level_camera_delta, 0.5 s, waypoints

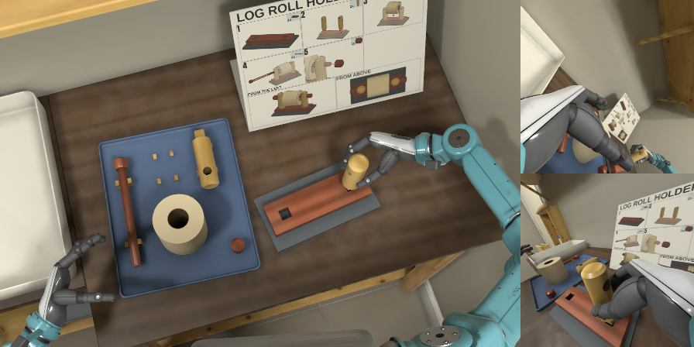R 201 1263 458, -63 59 -50, -61 1 79, 33, tips 17 23 126, 22 70 127, 4 71 128. L -286 1182 243, 93 -17 31, 30 -9 -95, 96, tips 15 12 123, 21 -106 124, 4 -106 125. Base. Camera 1370, 0 94 34, 100 0 0

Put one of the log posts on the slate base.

R501508500500500500485t500528493i499487497m501487496 L500500500
